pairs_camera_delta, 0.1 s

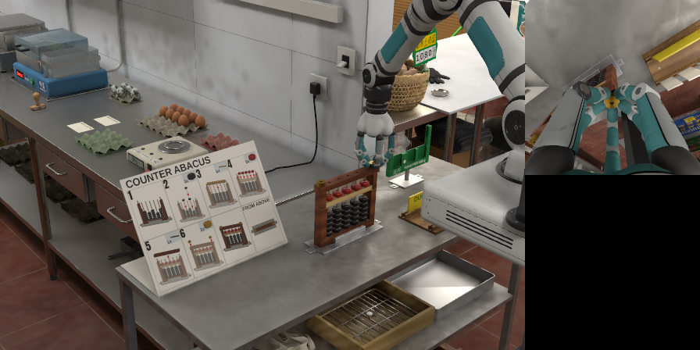R 310 -38 1980, 0 91 41, 67 30 -68, 19, tips 0 -19 145, 17 -6 145, 10 13 146, -10 14 146, -18 -6 146. Base. Camera 987, 0 -91 -41

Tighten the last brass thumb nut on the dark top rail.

position x=+0 y=+0 z=+0 rotation rx=+0.0 ry=+7.3 rz=+3.2 grip=+1 thumb thumb_x=+0 thumb_y=+0 thumb_z=+0 index index_x=+0 index_y=+0 index_z=+0 middle middle_x=-1 middle_y=+0 middle_z=-1 ring ring_x=+0 ring_y=+0 ring_z=-1 little little_x=+0 little_y=+0 little_z=-1 | base forward=+0 left=+0 turn_left=+0.0
